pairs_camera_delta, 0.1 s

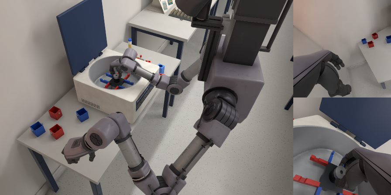R -196 -143 1554, -4 71 70, -78 -46 42, 32, tips 15 22 124, 23 70 125, 5 69 125, -12 41 57, -27 39 53. L -237 218 874, -4 70 71, 98 16 -11, 55, tips 15 -12 124, 24 -82 125, 5 -82 125, -11 -40 66, -27 -37 59. Base. Camera 1183, 4 -70 -71

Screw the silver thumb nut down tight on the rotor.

R: position x=+0 y=+1 z=-1 rotation rx=-0.6 ry=+19.1 rz=+19.1 grip=-15 thumb thumb_x=+2 thumb_y=+14 thumb_z=-3 index index_x=-1 index_y=-8 index_z=-2 middle middle_x=+0 middle_y=-9 middle_z=-3 ring ring_x=+0 ring_y=+0 ring_z=+0 little little_x=+0 little_y=+1 little_z=-2 | L: position x=+0 y=+0 z=+0 rotation rx=+0.1 ry=+0.0 rz=+0.0 thumb thumb_x=-1 thumb_y=+0 thumb_z=+0 index index_x=+0 index_y=+0 index_z=+0 middle middle_x=+0 middle_y=+0 middle_z=+0 ring ring_x=+0 ring_y=+0 ring_z=+0 little little_x=+0 little_y=+0 little_z=+0 | base forward=+0 left=+0 turn_left=+0.0
